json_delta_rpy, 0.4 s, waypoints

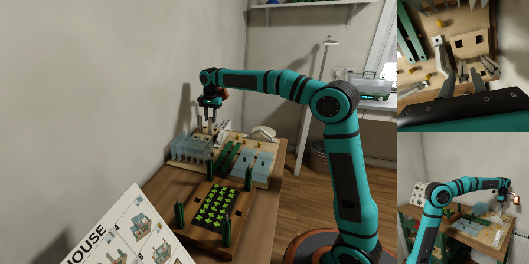R 739 -332 120, 0 1 -100, 100 -8 0, 35. Camera 423 697 620, 31 -83 -47, -94 -33 -4

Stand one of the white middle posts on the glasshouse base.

{"arm": {"position": {"x": 0.1, "y": 0.0, "z": 5.3}, "grip": 0.00}}
